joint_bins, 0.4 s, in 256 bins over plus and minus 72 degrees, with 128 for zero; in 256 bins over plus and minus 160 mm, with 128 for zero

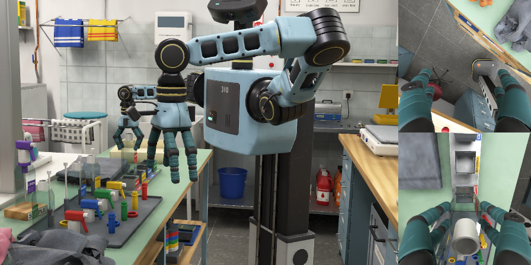R joints 101 120 -103 75 -95 86 -11, 156 -719 190, -1 1 -100, -83 56 1, 50, tips 19 -31 131, 19 35 131, -19 34 131, -19 -33 131. L joints -14 126 14 105 -56 79 -69, 429 367 362, 0 0 -100, 0 -100 0, 112, tips 19 66 131, 19 -66 131, -19 -66 131, -19 66 131. Torso joints 839. Base. Camera 816 1276 599, -44 -88 -16, -90 44 2

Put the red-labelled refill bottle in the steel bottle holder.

134 126 114 124 129 119 127 80 128 128 128 128 128 128 128 128 128 128 128 128 128 128 128 128 128 128 128 255 128 128 128 128 128 128 128 128 128 128 128 128 129 128 128 128
